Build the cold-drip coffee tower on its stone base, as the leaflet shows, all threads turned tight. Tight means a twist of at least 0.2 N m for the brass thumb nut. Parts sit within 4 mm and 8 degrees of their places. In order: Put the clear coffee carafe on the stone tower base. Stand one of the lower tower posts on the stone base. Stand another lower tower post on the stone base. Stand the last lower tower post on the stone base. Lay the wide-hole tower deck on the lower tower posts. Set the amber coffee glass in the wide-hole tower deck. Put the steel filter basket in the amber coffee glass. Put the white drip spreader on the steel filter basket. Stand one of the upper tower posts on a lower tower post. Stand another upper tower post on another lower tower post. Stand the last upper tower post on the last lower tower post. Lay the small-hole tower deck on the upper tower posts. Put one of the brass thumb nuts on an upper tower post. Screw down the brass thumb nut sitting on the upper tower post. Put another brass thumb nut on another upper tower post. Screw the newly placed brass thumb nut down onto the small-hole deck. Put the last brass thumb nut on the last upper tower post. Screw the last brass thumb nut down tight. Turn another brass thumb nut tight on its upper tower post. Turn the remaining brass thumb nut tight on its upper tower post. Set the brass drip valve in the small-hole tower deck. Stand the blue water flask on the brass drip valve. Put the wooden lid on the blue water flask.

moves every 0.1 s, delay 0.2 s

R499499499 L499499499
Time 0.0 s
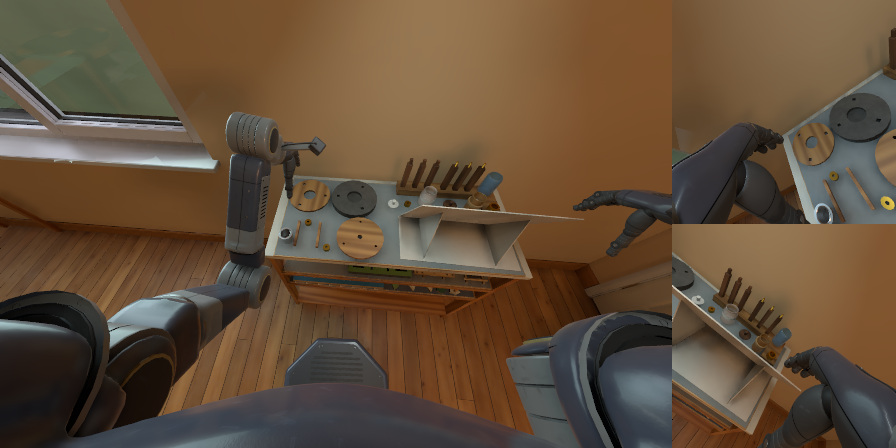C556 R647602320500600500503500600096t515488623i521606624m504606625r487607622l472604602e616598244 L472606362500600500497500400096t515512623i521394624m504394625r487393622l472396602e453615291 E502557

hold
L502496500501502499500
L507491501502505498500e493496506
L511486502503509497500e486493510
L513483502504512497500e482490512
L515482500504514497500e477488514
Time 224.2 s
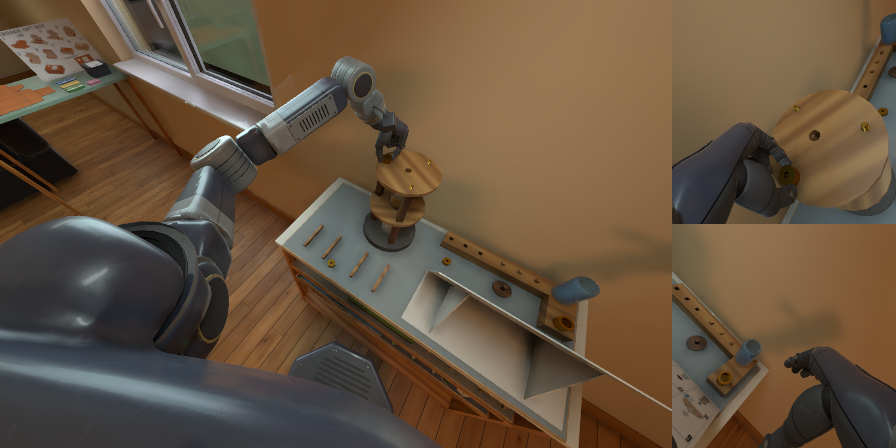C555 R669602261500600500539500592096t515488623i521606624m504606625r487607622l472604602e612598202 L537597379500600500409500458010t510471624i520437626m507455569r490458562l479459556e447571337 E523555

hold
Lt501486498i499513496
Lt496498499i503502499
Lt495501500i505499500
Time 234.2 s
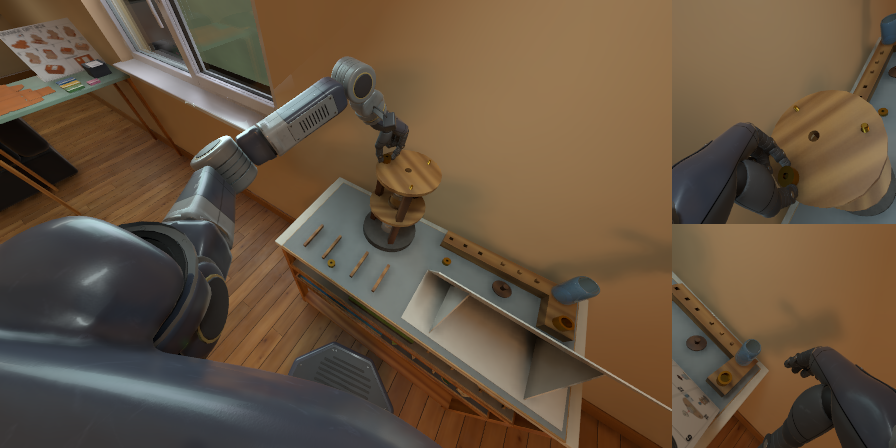C555 R669602261500600500539500592096t515488623i521606624m504606625r487607622l472604602e612598202 L537597379500600500409500458012t513472624i517436626m507455569r490458562l479459556e447571337 E523555

Lt500499499i501501499
Lt499504500i500496500
hold
Lt500503500i499497500
Lt501501500i498498500
Lt502501500
Lt499500500i501500500
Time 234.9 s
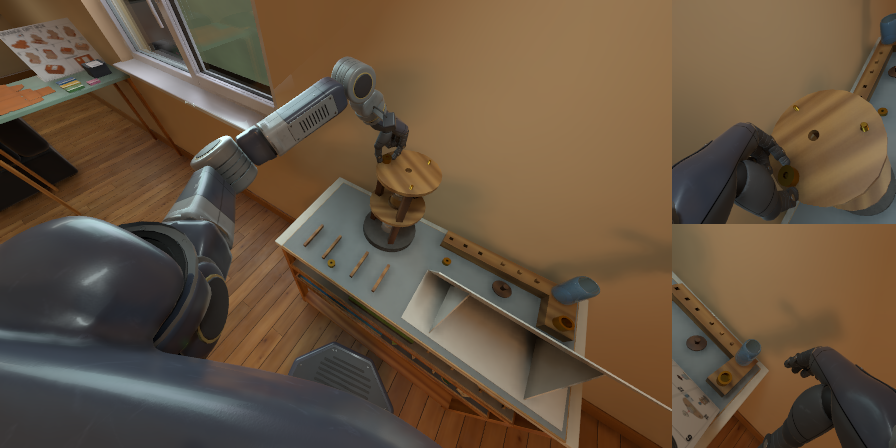C555 R669602261500600500539500592096t515488623i521606624m504606625r487607622l472604602e612598202 L537597379500600500409500458017t513476624i516433625m507455569r490458562l479459556e447571337 E523555

Lt501500500i500499500m500500502r500501501l500500501
Lt501499500i499498500m500501504r500500502l500502503
Lm500501504
Lt501500500i498497500r500500502l500501503
Lt501503500i499494500
Li499494500
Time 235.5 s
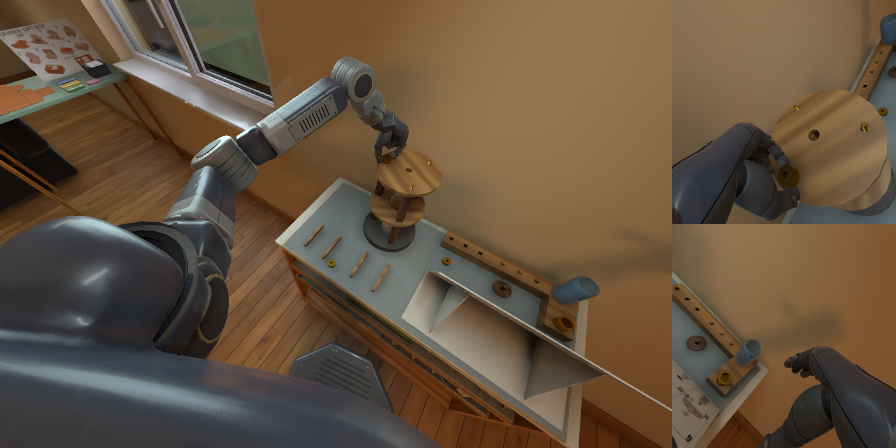C555 R669602261500600500539500592096t515488623i521606624m504606625r487607622l472604602e612598202 L537597379500600500409500458017t514476624i515431625m507456573r490458564l479461558e447571337 E523555

Li499495500r500501501
Li500497500
hold
Lr500501501
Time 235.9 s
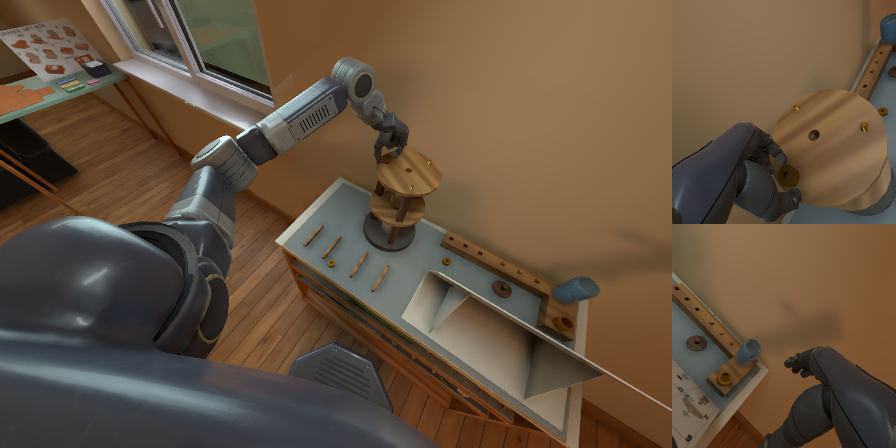C555 R669602261500600500539500592096t515488623i521606624m504606625r487607622l472604602e612598202 L537597379500600500409500458023t515479624i515425625m507456574r490459565l478461560e447571337 E523555

L499490499
L500477498i500501500e504484504
L511474490i500502500
L526481479
L537492471i500502500
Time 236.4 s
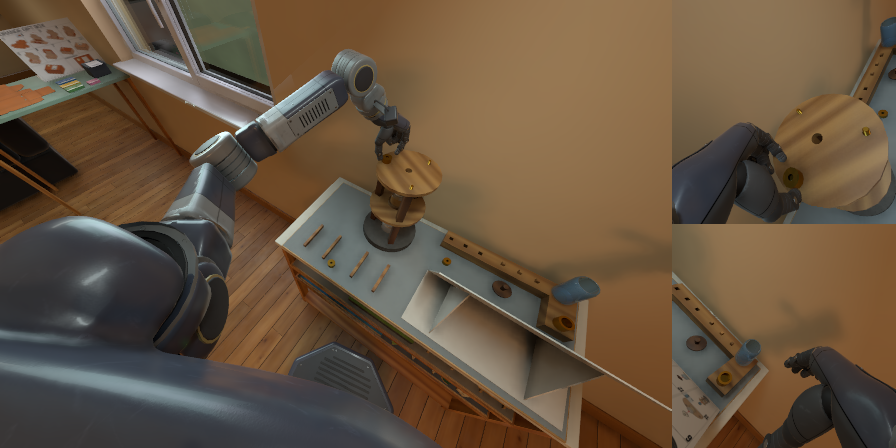C555 R669602261500600500539500592096t515488623i521606624m504606625r487607622l472604602e612598202 L539590378500600500409500458023t515479624i515425625m507456574r490460566l478461560e449566338 E523555

L542502468e529494502
L542507468
L541507468
L541508467
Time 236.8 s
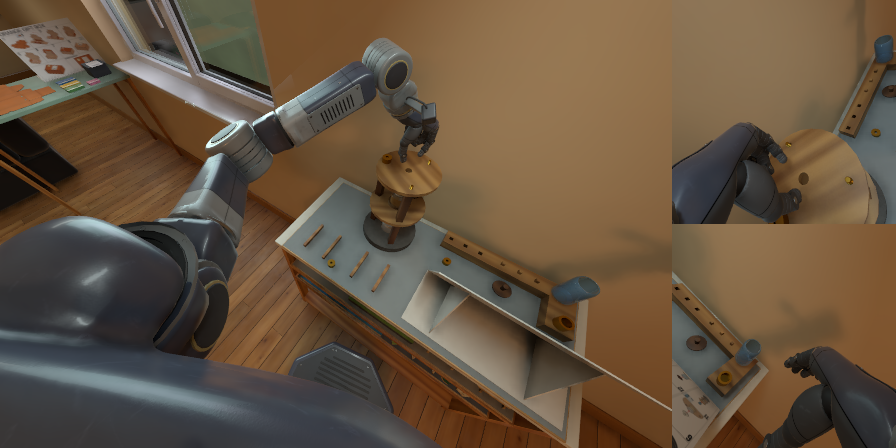C555 R669602261500600500539500592096t515488623i521606624m504606625r487607622l472604602e612598202 L557589365499600500409500458022t515479624i515427625m507456574r490460566l478461560e461563339 E523555

L541508468e537499494
L541508468e538497492
L541508468e538497490
L540513469e537501487
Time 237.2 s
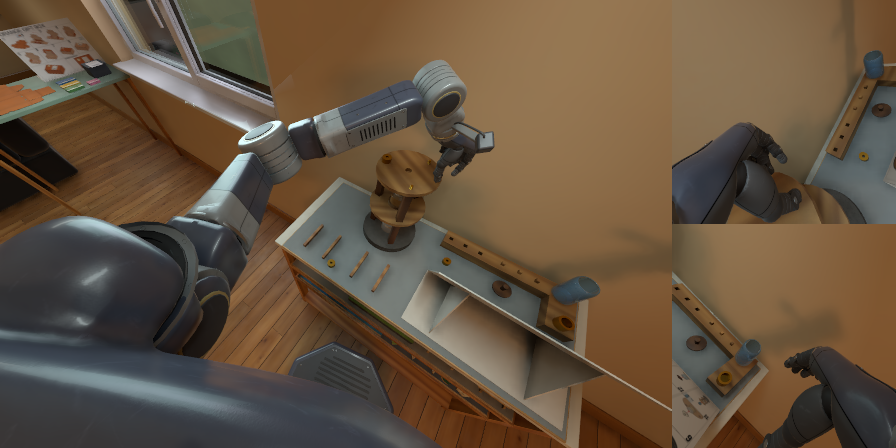C555 R669603261500600500539500592096t515488623i521606624m504606625r487607622l472604602e612598202 L574593352499600500409499458022t515479624i515427625m507456574r490460566l478461560e477563337 E523555

L537519470e535505485
L529530476e527510486
L518541485e516518489
L509549492e507524491
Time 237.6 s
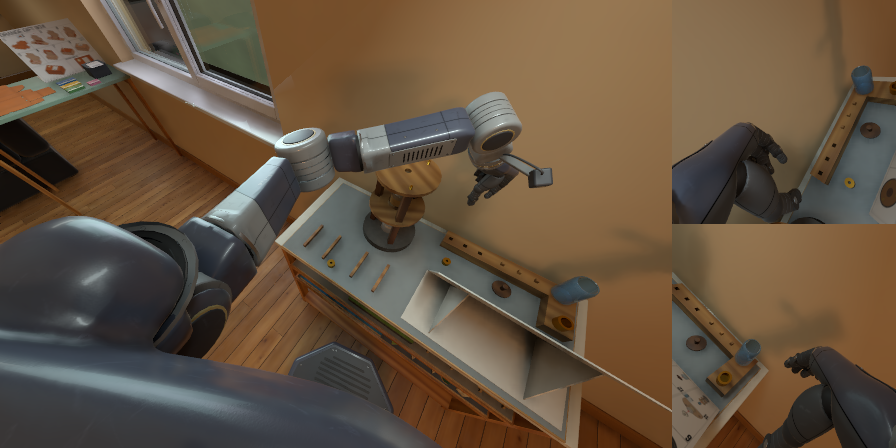C555 R669603261500600500539500592096t515488623i521606624m504606625r487607622l472604602e611598202 L592601339499600500409499458022t515479624i515427625m507456574r490460566l478461560e492565331 E523555

L502552497e502525493
L498553499e499525493
L498553499e500525491
L499553499e502524489
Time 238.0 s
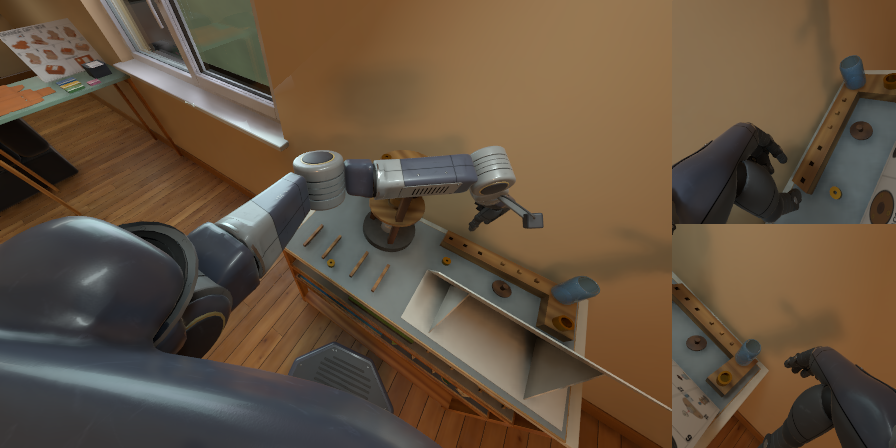C555 R669602261500600500539500592096t515488623i521606624m504606625r487607622l472604602e612598202 L596622337499600500409499458022t515479624i515427625m507456574r490460566l478461560e493575328 E523555

L499553499e503523488
L498551500e505521487
L498547500e506518486
L498538500
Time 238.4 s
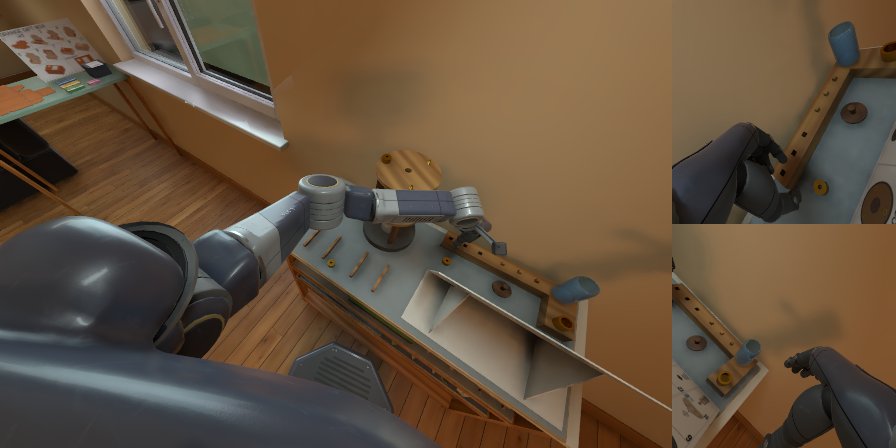C555 R669602261500600500539500592096t515488623i521606624m504606625r487607622l472604602e612598202 L596649336499600500409499458022t515479624i515427625m507456574r490460566l478461560e494585323 E523555

L498527499
L499515499
hold
hold
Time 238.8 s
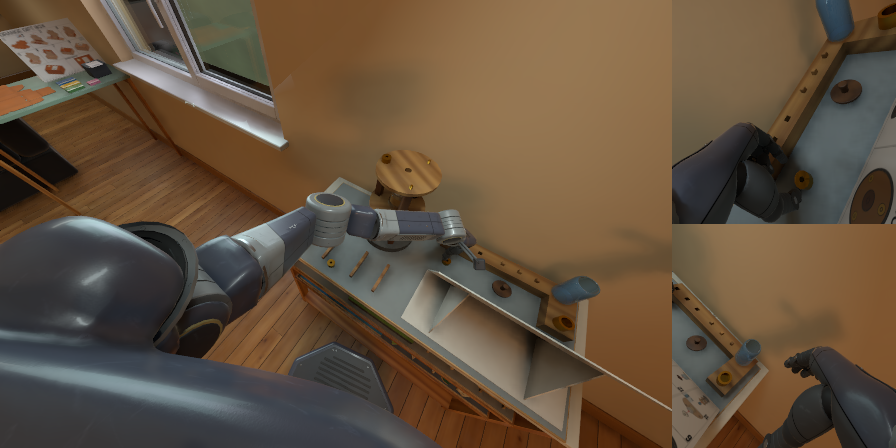C555 R669602261500600500539500592096t515488623i521606624m504606625r487607622l472604602e612598202 L596662337499600500409499458022t515479624i515427625m507456574r490460566l478461560e496590318 E523555

hold
hold
L498508499
L499517499
L499518499
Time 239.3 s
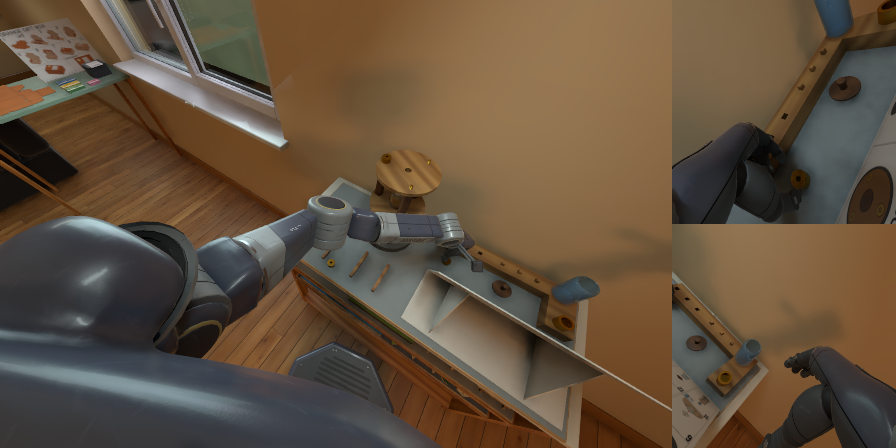C555 R669602261500600500539500592096t515488623i521606624m504606625r487607622l472604602e612598202 L596663337500600500409500458022t515479624i515427625m507456574r490460566l478461560e497591318 E523555

L499513500
L498506500
L498501499
hold
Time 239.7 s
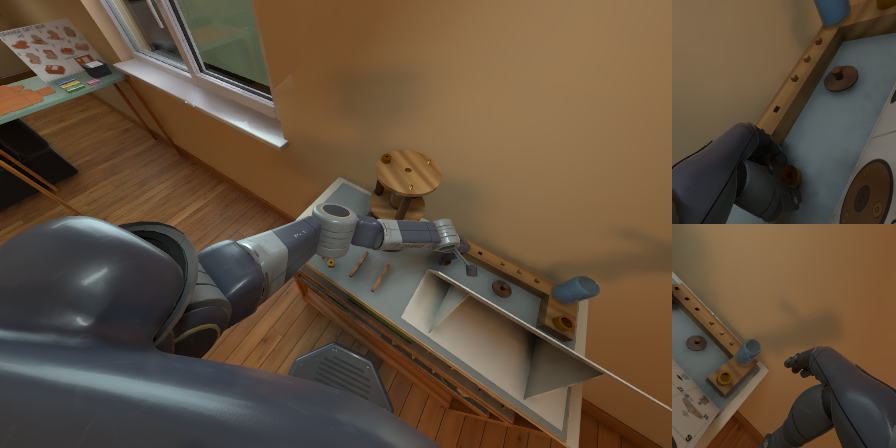C555 R669602261500600500539500592096t515488623i521606624m504606625r487607622l472604602e612598202 L596670337500600500409500458022t515479624i515427625m507456574r490460566l478461560e499593314 E523555

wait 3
Lt500496500i500505500
hold
Lt500496500i500505500
Lt500496500i500505500
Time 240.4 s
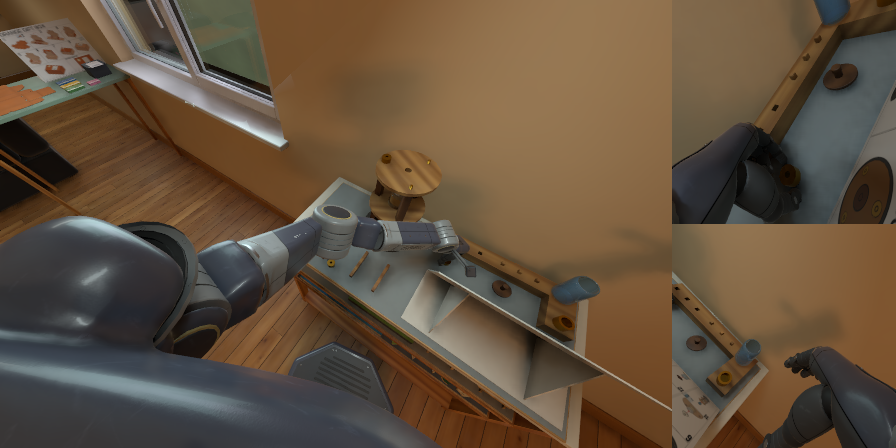C555 R669602261500600500539500592096t515488623i521606624m504606625r487607622l472604602e612598202 L596671337500600500409500458020t515477624i515429625m507456574r490460566l478461560e499593314 E523555

Li500505500
Lt499497500i500505500
Lt500499500i501502500
Lt500495499i501505499m500500499r500500499l500500499
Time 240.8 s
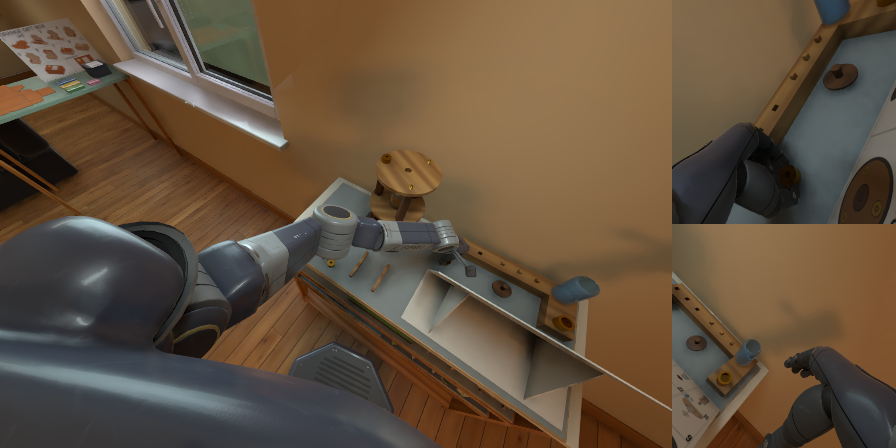C555 R669602261500600500539500592096t515488623i521606624m504606625r487607622l472604602e612598202 L596670337500600500409500458014t515474624i515434626m507456574r490460566l478461560e499593314 E523555

Lt501490497i501509497m500500497r500500497l501500497
Lt501489497i501511497
L498492499t501488497i501512497m500500497r500500497
L498478499m500500497r500500497l501500497
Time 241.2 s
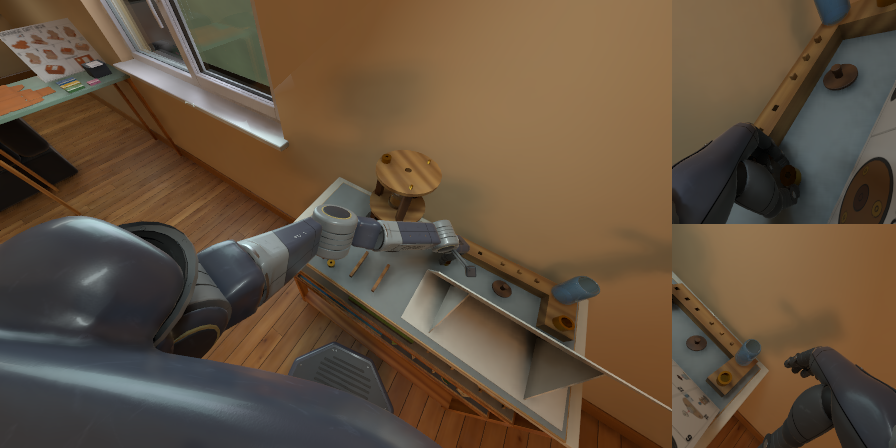C555 R669602261500600500539500592096t515488623i521606624m504606625r487607622l472604602e612598202 L596670337500600500409500458012t515472624i515435625m507456572r490460564l479461558e499593314 E523555

L499463500m500500497r500500497e493486515
L499451500m500500497r500500497e493480518
L498445499m500500497r500500497l500500498e493479517
L498444499e495479515
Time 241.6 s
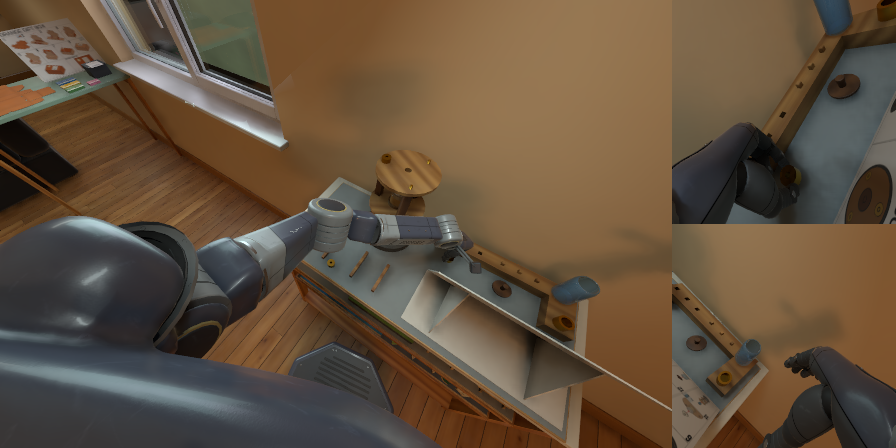C555 R669602261500600500539500592096t515488623i521606624m504606625r487607622l472604602e612598202 L596659337500600500409500458011t516472624i515436626m507456568r491460561l479461555e495588321 E523555

L499445499m500500497r500499498l500500498e498478512
L499445499e500477510
L498444500e501475509
L498445501m499499498r499499499l500499499e502475507
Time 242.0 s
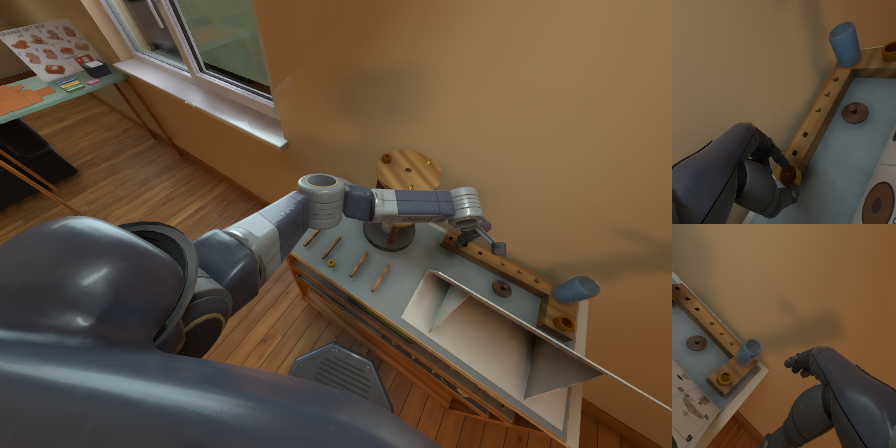C555 R669602261500600500539500592096t515488623i521606624m504606625r487607622l472604602e612598202 L596635336500600500409500458011t516472624i515436626m507456565r491460558l479461553e493578327 E523555

L494447505e500476507
L488450514e493476509
L481457524r500499499l500499499
L475467532
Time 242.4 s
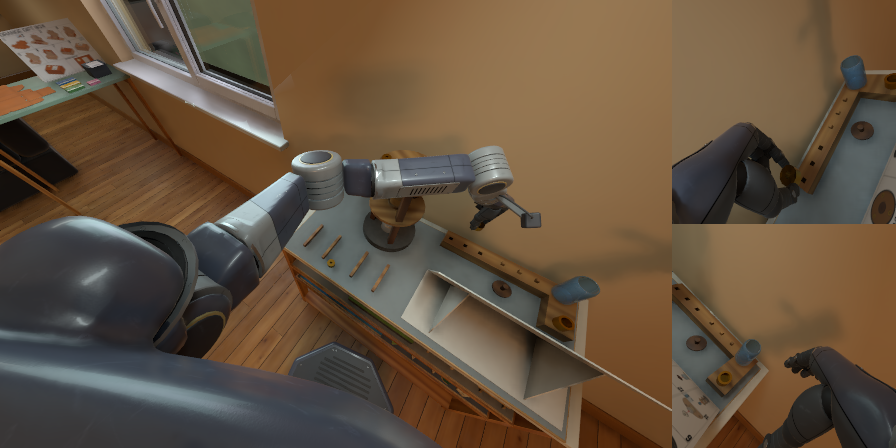C555 R669602261500600500539500592096t515488623i521606624m504606625r487607622l472604602e612598202 L595611339500600500409500458012t516472624i515436626m506455563r490459557l479460552e491567331 E523555

L470474538
L469478540r500499499l500499500
L469480540
L469481540e483489507
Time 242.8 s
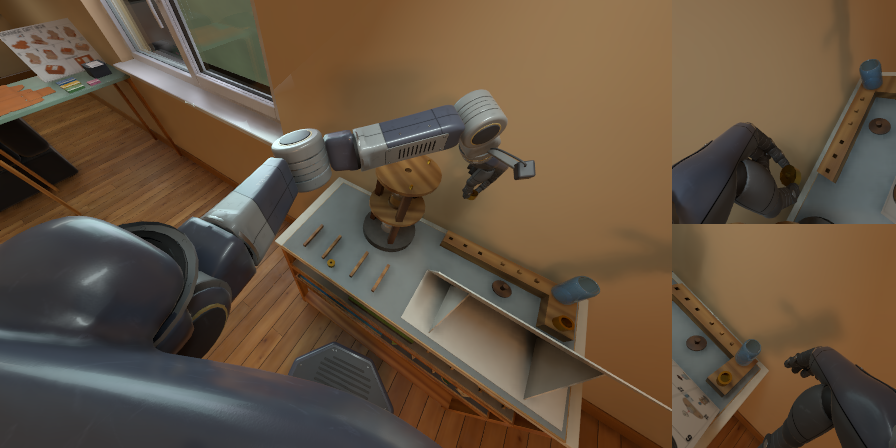C555 R669602261500600500539500592096t515488623i521606624m504606625r487607622l472604602e612598202 L584597354500600500409500458012t516472624i515436626m506455563r490458556l478459551e482563335 E523555

L470483539
L471487537
L478498527
L488510513
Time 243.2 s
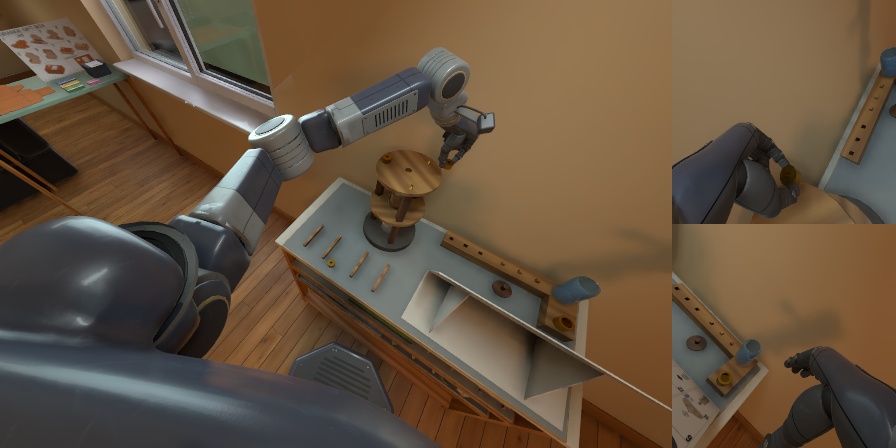C555 R669602261500600500539500592096t515488623i521606624m504606625r487607622l472604602e612598202 L571589371500600500409500458012t516472624i515436626m506455563r490457556l478458551e474559338 E523555

L495513504
hold
hold
hold
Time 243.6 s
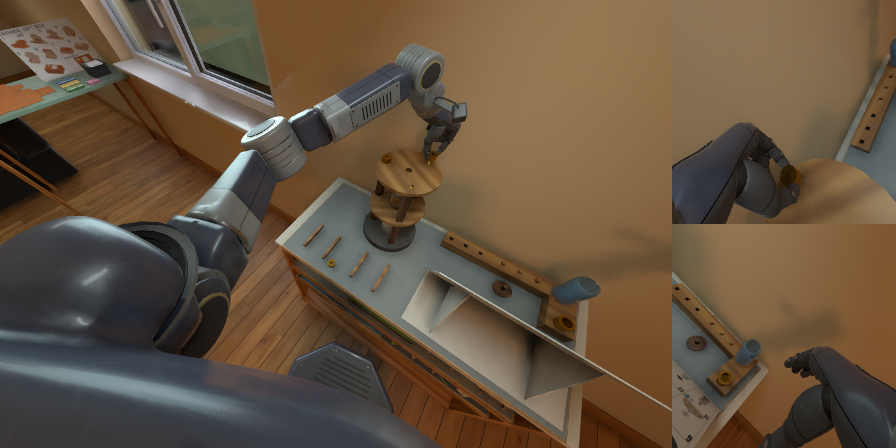C555 R669602261500600500539500592096t515488623i521606624m504606625r487607622l472604602e612598202 L566593377500600500409500458012t516472624i515436626m506455563r490457556l478458551e473562338 E523555

hold
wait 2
L499500499
L499501499
L499503499
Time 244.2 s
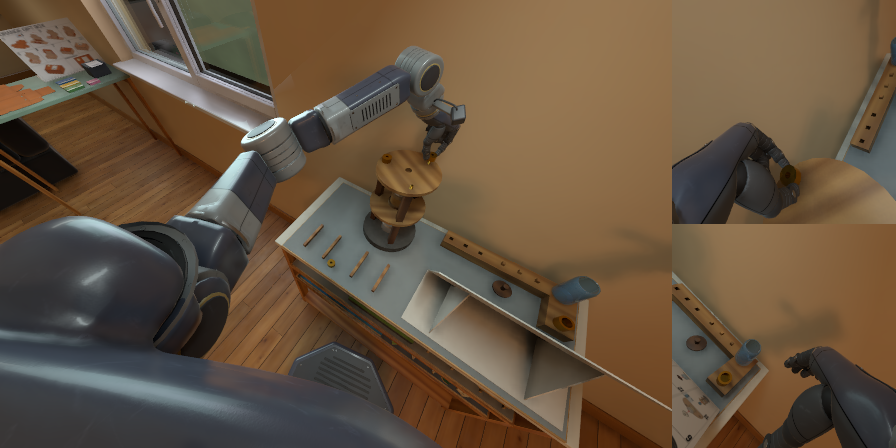C555 R669602261500600500539500592096t515488623i521606624m504606625r487607622l472604602e612598202 L566593377500600500409500458012t516472624i515436626m506455563r490457556l478458551e473562338 E523555

L499503500
L498503499
L498503499
L498504499
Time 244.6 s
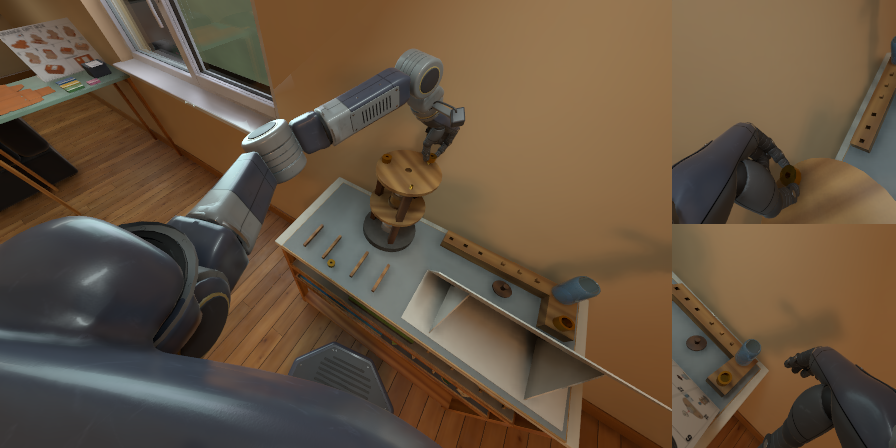C555 R669602261500600500539500592096t515488623i521606624m504606625r487607622l472604602e612598202 L567594377500600500409500458012t516472624i515436626m506455563r490457556l478458551e473563338 E523555

L499503499
hold
hold
Lt500492498i501508498m500500501r500500501
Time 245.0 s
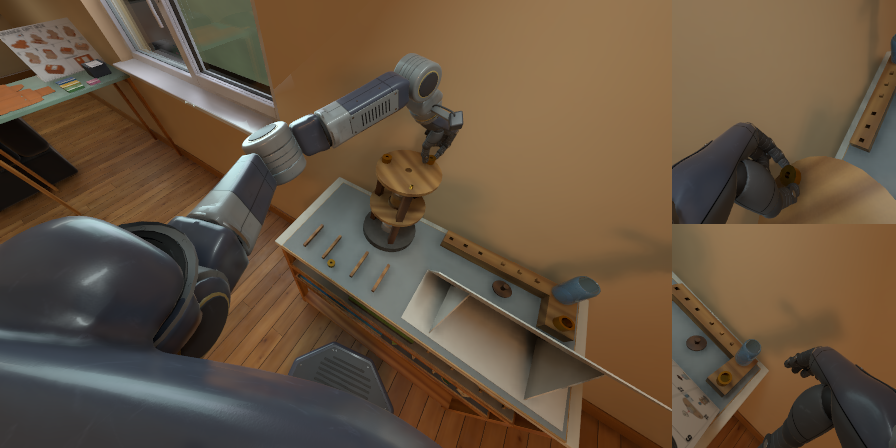C555 R669602261500600500539500592096t515488623i521606624m504606625r487607622l472604602e612598202 L567595377500600500409500458012t516472624i515436626m506455563r490457556l478458551e473564338 E523555

Lt500501500i500499500m500500502l500500501
Lt500505500i500495500m500500503r500501502l500501502
Lr500501502
Lm500500502r500501502l501501502
Lm500500502r500500502l501500502
L498499499r500500502
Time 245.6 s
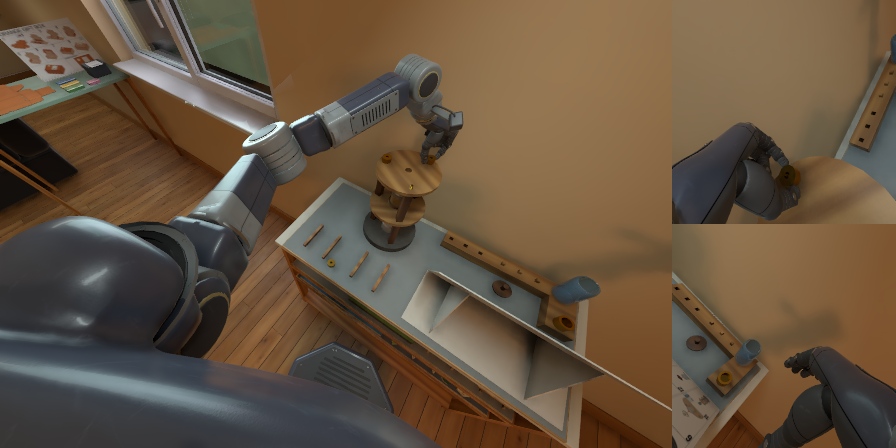C555 R669602261500600500539500592096t515488623i521606624m504606625r487607622l472604602e612598202 L567596377500600500409500458018t515476624i515432626m506455565r490458558l478459553e473564338 E523555

Lt500497500i500503500m500500502
Lt501492499i501508499r500500501l500500501
Lt500487498i501513498
Lt498488498i502513498m500500501r500500501
hold
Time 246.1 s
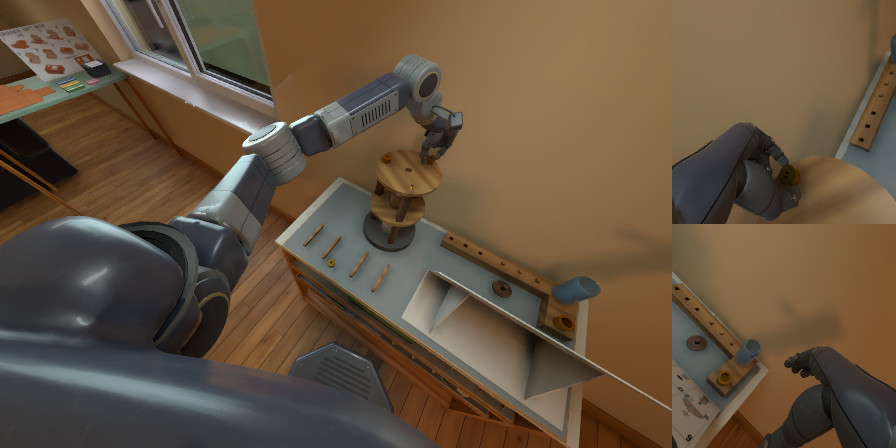C555 R669602261500600500539500592096t515488623i521606624m504606625r487607622l472604602e612598202 L566596377500600500409500458012t516473624i516435625m506455568r490458561l478459555e473564338 E523555

Lt498490498i503511497l500500501
Lt497489498i504511497
Lt496488497i504511496m500500501
Lt496487498i504512497
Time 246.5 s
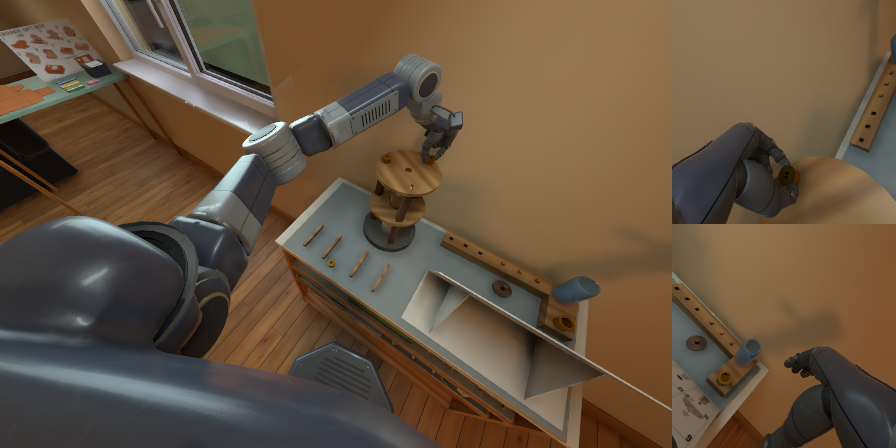C555 R669602261500600500539500592096t515488623i521606624m504606625r487607622l472604602e612598202 L567596377500600500409500458012t514472624i517437626m506455569r490458561l478459556e473564338 E523555

Lt496486498i503512497
Lt498485498i503513497
Lt499485498i501513497
Lt496496500i503503500r500500501
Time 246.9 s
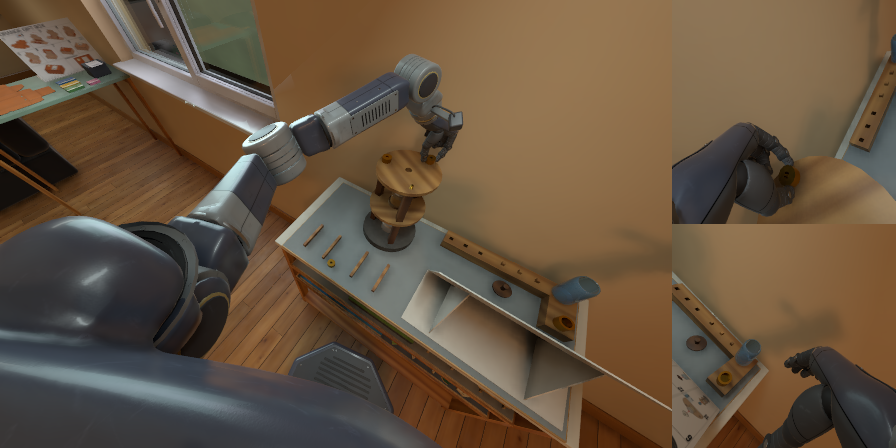C555 R669602261500600500539500592096t515488623i521606624m504606625r487607622l472604602e612598202 L567595377500600500409500458009t506470624i524438626m506455569r490458561l478459556e473564338 E523555

Lt496499500i503500500
Lt496502500i505498500
Lt498503499i502497499
Lt504506499i496494499
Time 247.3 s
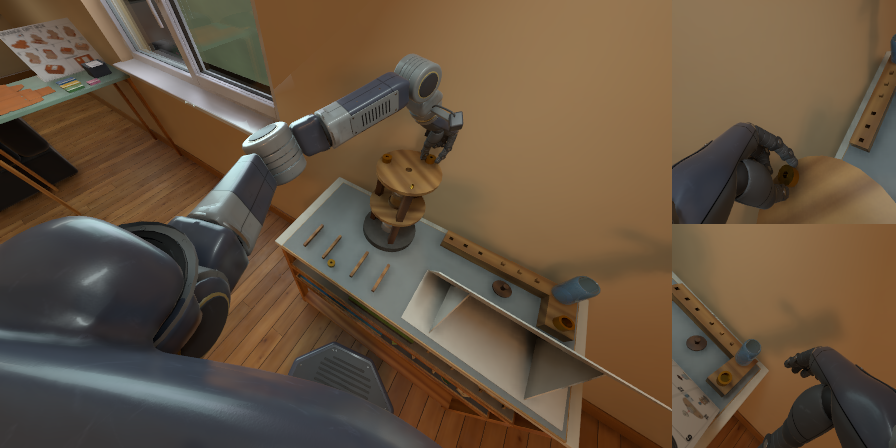C555 R669602261500600500539500592096t515488623i521606624m504606625r487607622l472604602e612598202 L567596377500600500409500458005t500468624i529440626m506455569r490458562l478459556e473564338 E523555

Lt511508500i489493500
Lt515507500i486493500
Lt512503500i489498500
Lt507496499i494504499
